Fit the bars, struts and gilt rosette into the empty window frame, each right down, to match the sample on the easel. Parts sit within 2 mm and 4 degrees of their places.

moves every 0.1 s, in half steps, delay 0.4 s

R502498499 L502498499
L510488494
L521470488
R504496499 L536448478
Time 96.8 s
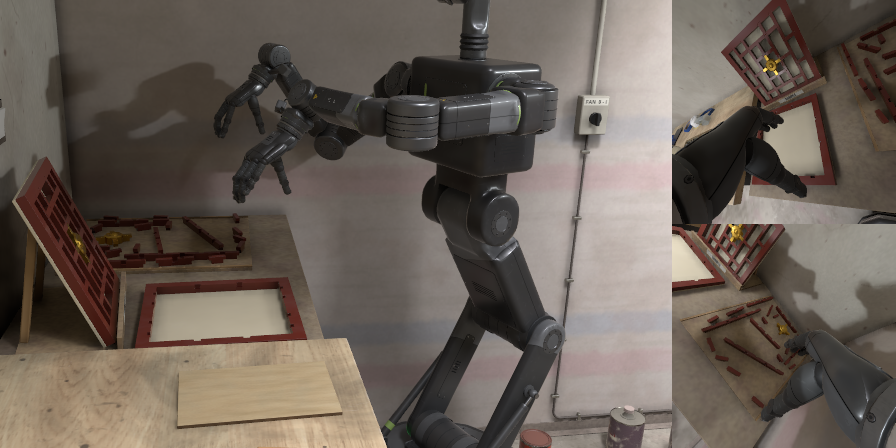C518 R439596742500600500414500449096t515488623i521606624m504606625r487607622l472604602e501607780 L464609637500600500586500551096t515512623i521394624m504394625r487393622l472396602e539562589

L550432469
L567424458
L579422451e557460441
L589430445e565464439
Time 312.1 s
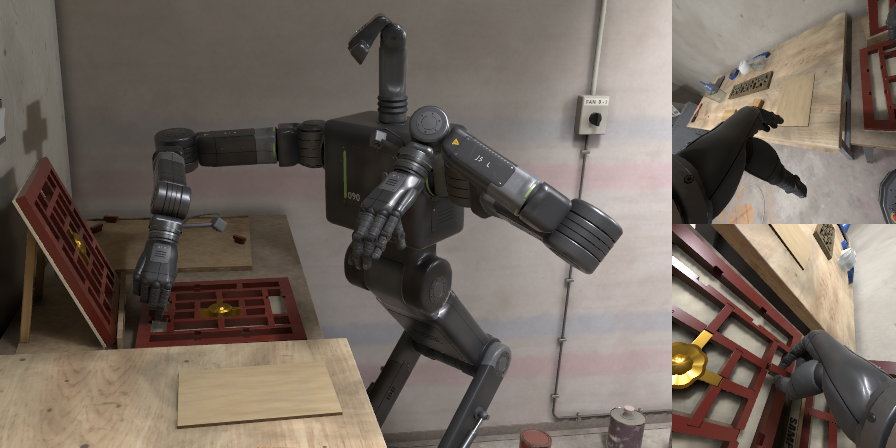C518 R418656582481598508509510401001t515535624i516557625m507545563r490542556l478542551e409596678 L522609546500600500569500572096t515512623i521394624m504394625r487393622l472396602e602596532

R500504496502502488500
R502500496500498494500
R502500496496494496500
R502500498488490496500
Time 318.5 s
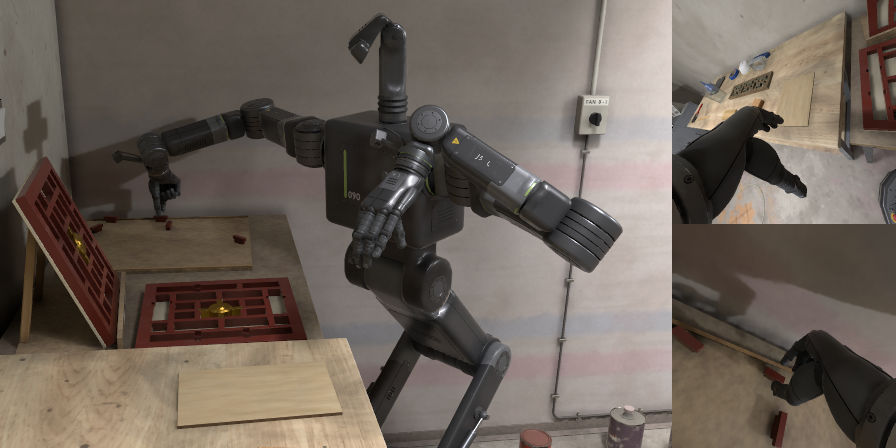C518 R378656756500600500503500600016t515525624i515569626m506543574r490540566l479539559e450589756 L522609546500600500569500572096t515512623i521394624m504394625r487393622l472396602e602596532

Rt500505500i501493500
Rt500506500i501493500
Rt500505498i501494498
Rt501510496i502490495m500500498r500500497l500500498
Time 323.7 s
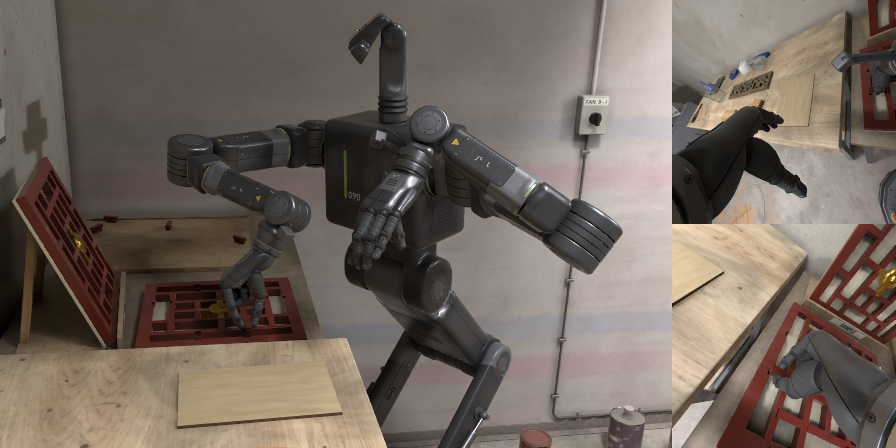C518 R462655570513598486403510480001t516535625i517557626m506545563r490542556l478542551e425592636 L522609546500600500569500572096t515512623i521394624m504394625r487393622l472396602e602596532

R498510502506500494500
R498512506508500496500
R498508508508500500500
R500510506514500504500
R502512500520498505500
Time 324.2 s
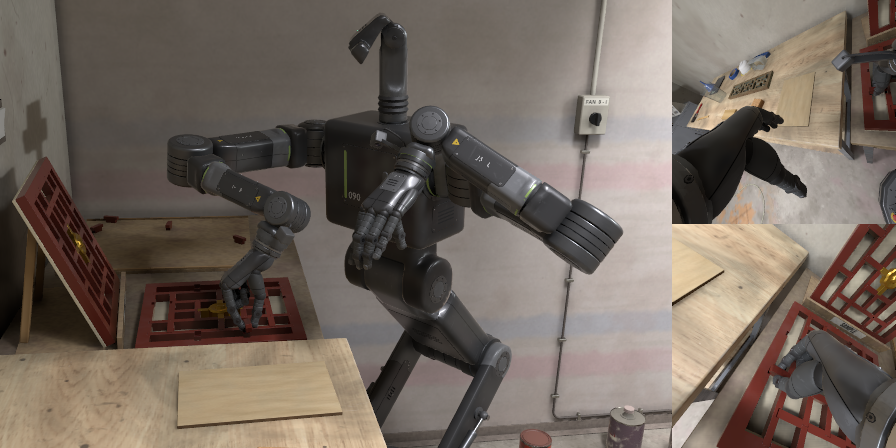C518 R462655570515598487403512480001t516535625i517557626m506545563r490542556l478542551e425592636 L522609546500600500569500572096t515512623i521394624m504394625r487393622l472396602e602596532

R502512496522498505500
R500508496518498503500
R496504498510500502500
R494502500504500502500
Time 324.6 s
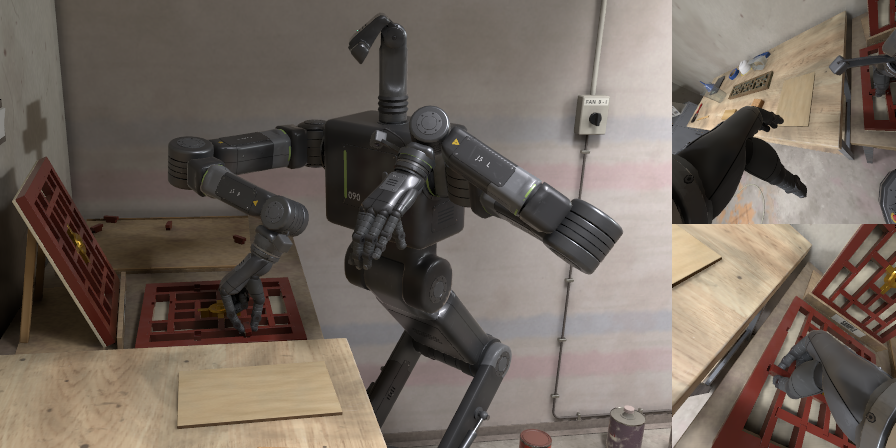C518 R462658571514599495403513481001t516535625i517557626m506545563r490542556l478542551e425593635 L522609546500600500569500572096t515512623i521394624m504394625r487393622l472396602e602596532

R492502500502506506500
R494502500500510512500
R502502502499508520500
R508500504497500524500
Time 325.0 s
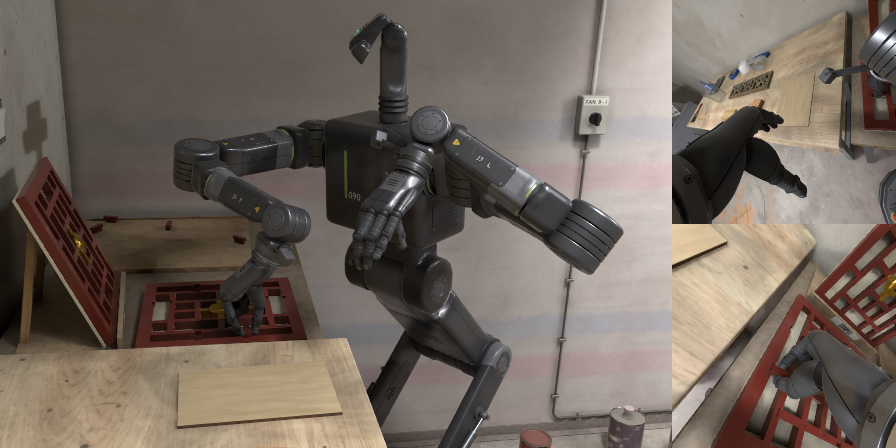C518 R462659570512599505403513482001t515535625i517556626m506545563r490542556l478542551e429593631 L522609546500600500569500572096t515512623i521394624m504394625r487393622l472396602e602596532

R510500504495494520500
R508500504494494514500
R502502504496502508500e512496490
R498506502496508506500
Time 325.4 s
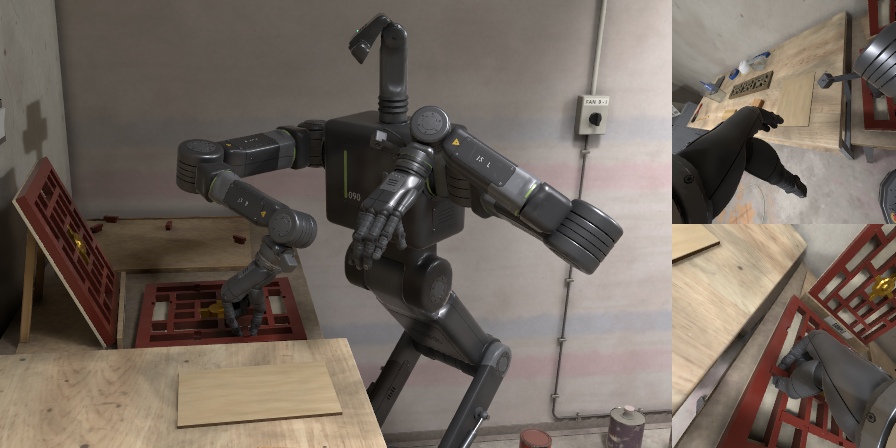C518 R462660570503600505401504486001t516534625i517556626m506545563r490542556l478542551e431594628 L522610546500600500569500572096t515512623i521394624m504394625r487393622l472396602e602596532

R498506500
R500506502
hold
hold
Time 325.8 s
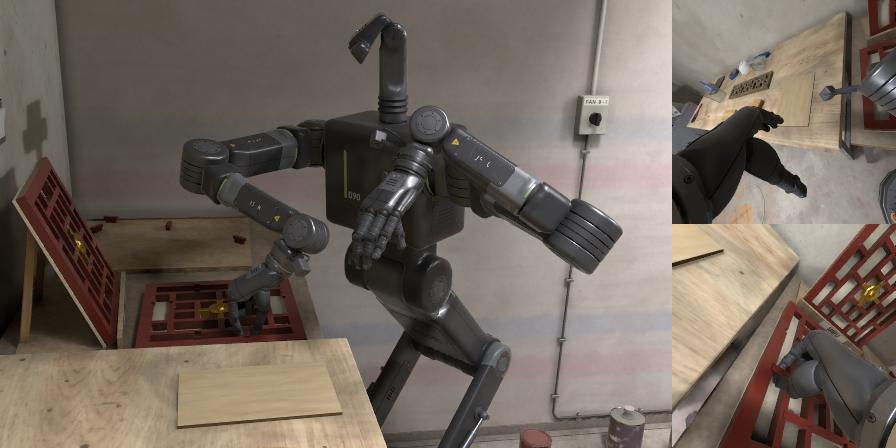C518 R462661571494600503401495485001t516535625i517557626m506545563r490542556l478542551e434593625 L522609546500600500569500572096t515512623i521394624m504394625r487393622l472396602e602596532

hold
R500500502t502509497i501490496
Rt500503499i500496499
R500498502t500499500i500501500
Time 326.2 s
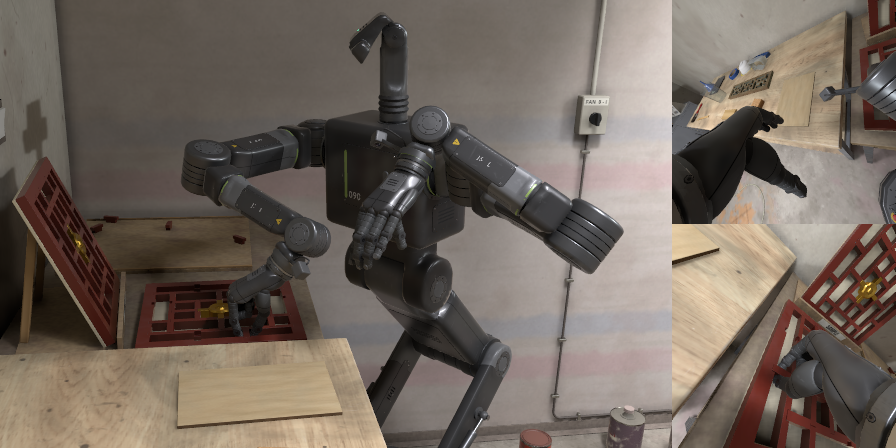C518 R462661570493600501401493487001t516535624i517557626m506545563r490542556l478542551e435593625 L522609546500600500569500572096t515512623i521394624m504394625r487393622l472396602e602596532

Rt500499500i500501500
R500496502t500498500i500502500
R498492502t500498500i500502500
R496476506t500495500i499506500m500500502r500499501l500499501
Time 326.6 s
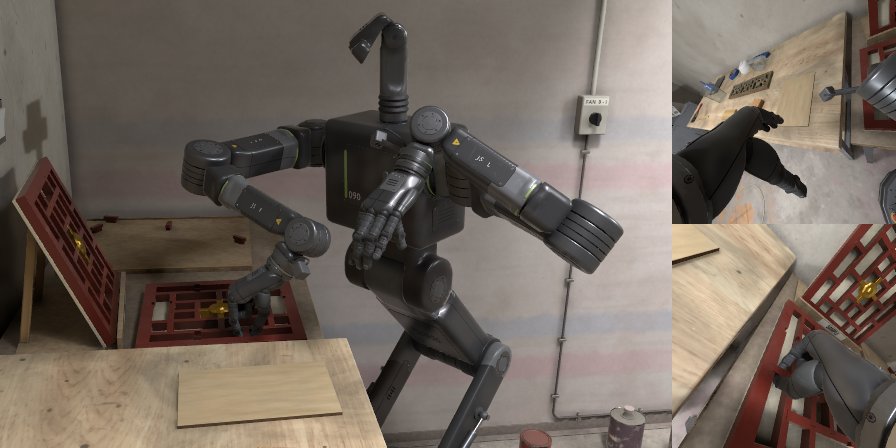C518 R462661570493600502401493487002t516535624i516558626m506545563r490542556l478542551e435593625 L522609546500600500569500572096t515512623i521394624m504394625r487393622l472396602e602596532

R489458516500502500500t500492500i499509500m500501504r500497503e486470512
R468448545498504498500m500499505r500499506l501498505e467442535
R441450578500508498500t500496500m500498507r500499505l501499504e446436564
R420460605500510498500i500501499e423462597
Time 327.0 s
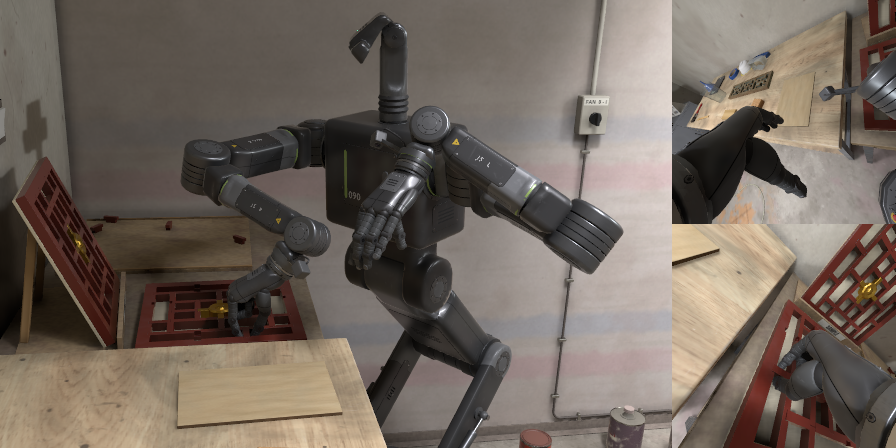C518 R462661570493600502401494487005t515532625i516560626m506545563r490542556l478542551e435593625 L522610546500600500569500572096t515512623i521394624m504394625r487393622l472396602e602596532

R412470615500510498500m500500502r500500502l500500502
R408478619500510498500m500500502r500500502
R408478621500510500500m500500502r500500502l500500502
R410484621502510500500m500500502r500500502e449486648
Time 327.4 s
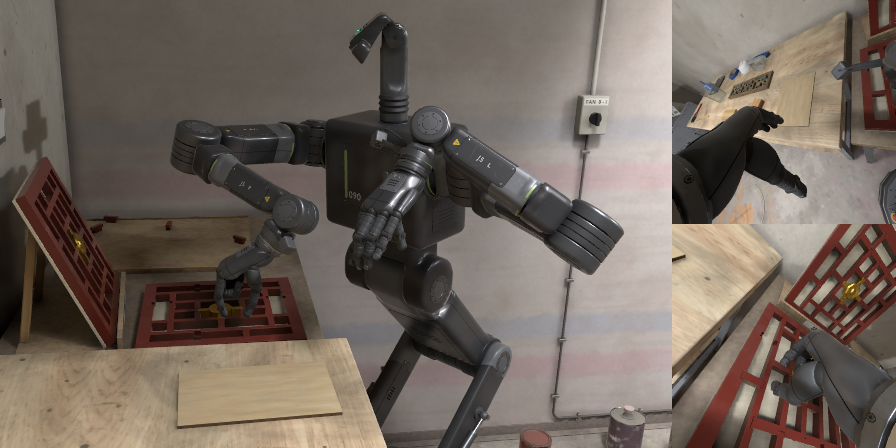C518 R454652580494600501401494490016t515525625i515569626m506544570r490540562l478540555e429584631 L522609545500600500569500572096t515512623i521394624m504394625r487393622l472396602e602596532

R410488621500510500500m500500502r500500502l501500502e465486653
R408488623500512498500e478494667
R408492623500512498500e492504674
R406490621500510500500l500500501e510510678
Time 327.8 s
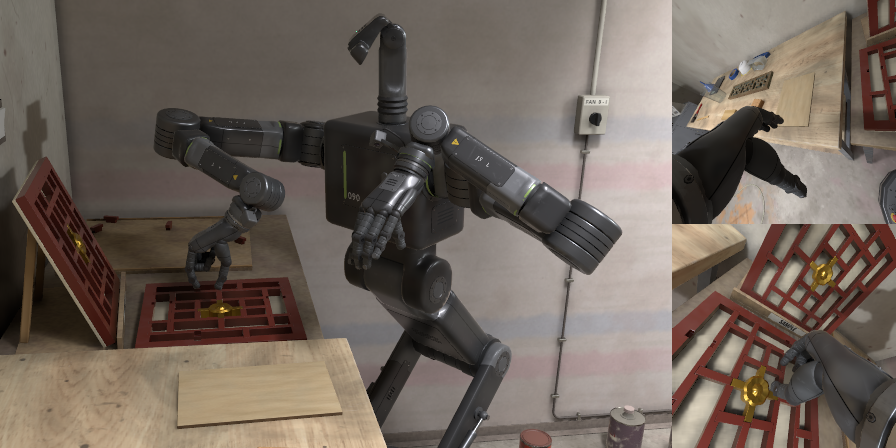C518 R437648603495600501400495497016t515525625i516569625m506544573r490540564l478539557e414582656 L522609546500600500569500572096t515512623i521394624m504394625r487393622l472396602e602596532

R406494623500510500500e528518675
R408496623500510500500
R408496621500512498500
R408496621500512500500
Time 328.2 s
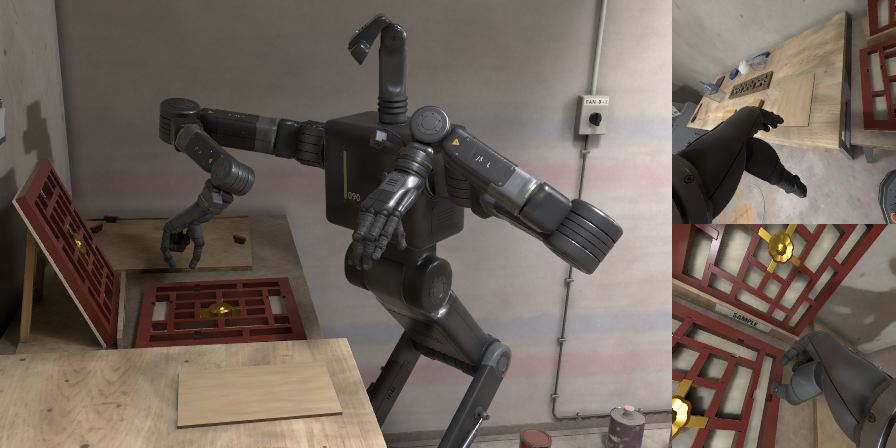C518 R419646626497600501400496504016t515525625i516569625m506544574r490540566l479539559e409581688 L522609546500600500569500572096t515512623i521394624m504394625r487393622l472396602e602596532

R408498621500512500500
R408500621500510500500
R408500619500510500500
R408502619500510500500e566534562
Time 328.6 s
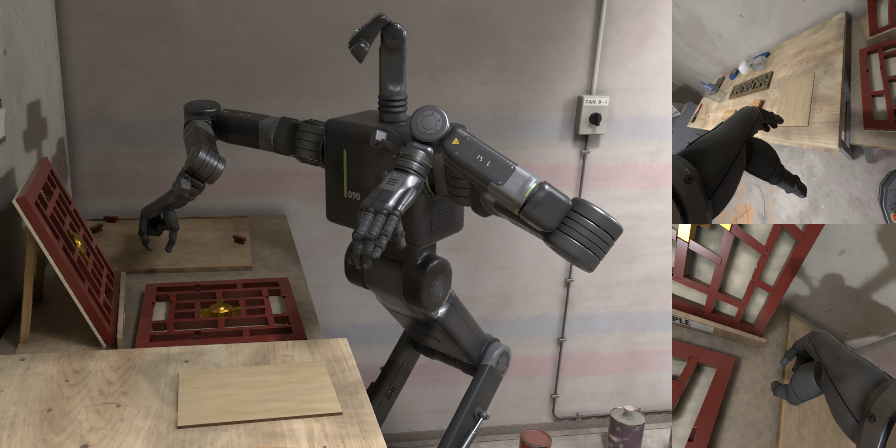C518 R401645650498600501401498511016t515525625i516569625m506544574r490540566l478539560e417586721 L522609546500600500569500572096t515512623i521394624m504394625r487393622l472396602e603596532

R408502619500510500500e556534546
R408504619500510500500
R408504617500510500500
R408508617500512500500
